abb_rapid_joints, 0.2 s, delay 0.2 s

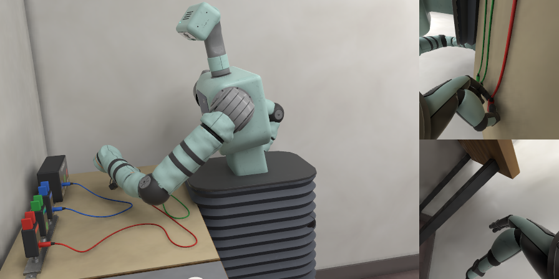R joints -55 19 -23 106 -85 -57 150, 63 -337 622, 32 -27 -91, 70 -58 42, 81, tips 13 -10 103, 18 89 104, 3 90 105. L joints 56 13 -52 85 111 -82 -90, 383 -145 802, 22 -61 -77, 94 34 0, 4, tips 15 -26 91, 15 -49 92, 6 -36 62. Torso joints 204. Base. Camera 345 1391 1358, -17 -95 -26, -98 19 -5
T_ROB_R: MoveAbsJ [-55.4,19.1,-23.0,105.9,-85.2,-56.9,149.9], vmax, fine, tool0;
T_ROB_R: g_MoveTo 80.6;
T_ROB_R: Set_thumb [12.6,-10.4,103.3];
T_ROB_R: Set_index [17.8,89.0,104.3];
T_ROB_R: Set_middle [3.4,89.7,105.3];
T_ROB_L: MoveAbsJ [56.0,12.6,-52.3,84.5,110.7,-81.5,-89.7], vmax, fine, tool0;
T_ROB_L: g_MoveTo 3.5;
T_ROB_L: Set_thumb [14.9,-26.5,90.6];
T_ROB_L: Set_index [15.2,-49.0,92.4];
T_ROB_L: Set_middle [5.6,-36.2,61.8];
Set_torso [204.2];
Set_base [0.0,0.0,0.0];

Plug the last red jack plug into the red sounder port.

T_ROB_R: MoveAbsJ [-55.5,19.1,-23.0,106.0,-85.2,-57.0,149.9], vmax, fine, tool0;
T_ROB_R: Set_thumb [12.6,-10.3,103.3];
T_ROB_R: Set_middle [3.4,89.6,105.3];
T_ROB_L: MoveAbsJ [56.7,13.0,-52.3,85.2,111.0,-81.8,-88.7], vmax, fine, tool0;
T_ROB_L: g_MoveTo 0.0;
T_ROB_L: Set_thumb [15.8,-37.5,85.7];
T_ROB_L: Set_index [17.2,-40.4,86.7];
T_ROB_L: Set_middle [5.7,-36.3,57.1];
Set_base [0.1,0.0,0.0];
